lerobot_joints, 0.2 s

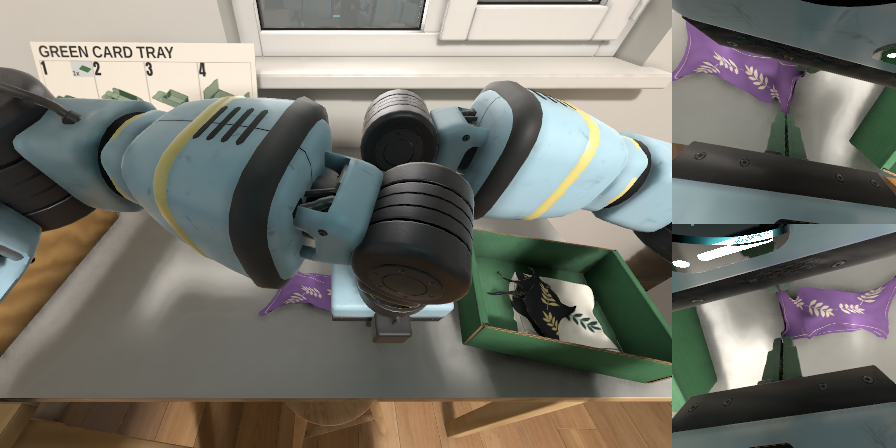R joints 127 24 -83 105 96 -98 -97, 468 -63 821, -6 -1 -100, 0 100 -1, 2. L joints 137 5 -92 113 90 -88 108, 390 -52 818, 17 0 -98, -1 -100 0, 2. Torso joints 247. Base. Head 0 46. Camera 243 0 1148, 70 0 -72, 0 -100 0
{"right_j1.pos": 127.1, "right_j2.pos": 23.6, "right_j3.pos": -82.8, "right_j4.pos": 105.4, "right_j5.pos": 95.8, "right_j6.pos": -98.1, "right_j7.pos": -97.5, "right_grip.pos": 2, "left_j1.pos": 137.2, "left_j2.pos": 4.7, "left_j3.pos": -91.5, "left_j4.pos": 113.1, "left_j5.pos": 89.8, "left_j6.pos": -88.2, "left_j7.pos": 108.1, "left_grip.pos": 1, "t1.pos": 246.7, "forward.pos": 0.0, "left.pos": 0.0, "turn_left.pos": 0.0, "pan.pos": -0.1, "tilt.pos": 45.8}

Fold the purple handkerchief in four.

{"right_j1.pos": 128.1, "right_j2.pos": 22.2, "right_j3.pos": -82.4, "right_j4.pos": 103.7, "right_j5.pos": 96.5, "right_j6.pos": -99.2, "right_j7.pos": -97.1, "right_grip.pos": 0, "left_j1.pos": 137.3, "left_j2.pos": 6.2, "left_j3.pos": -90.3, "left_j4.pos": 113.7, "left_j5.pos": 91.2, "left_j6.pos": -88.4, "left_j7.pos": 106.8, "left_grip.pos": 0, "t1.pos": 246.8, "forward.pos": 0.1, "left.pos": -0.1, "turn_left.pos": 0.0, "pan.pos": -0.1, "tilt.pos": 45.7}
